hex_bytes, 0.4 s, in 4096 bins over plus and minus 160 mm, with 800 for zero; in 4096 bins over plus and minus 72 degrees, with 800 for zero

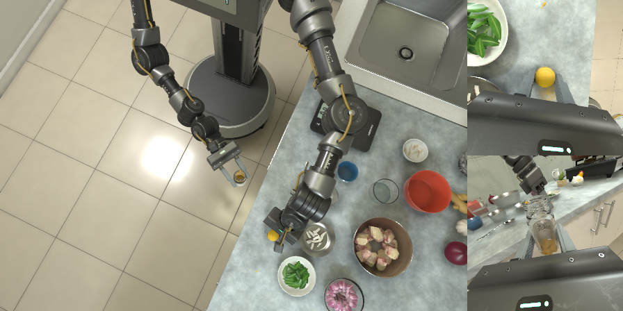R 17 1065 188, 57 14 -81, -82 0 -57, 42. L 125 1084 9, -21 94 -27, -78 1 63, 38. Camera 1101, 0 97 25, 100 0 0

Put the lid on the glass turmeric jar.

800800800800800800AEF87881A6948077FF7E6B87
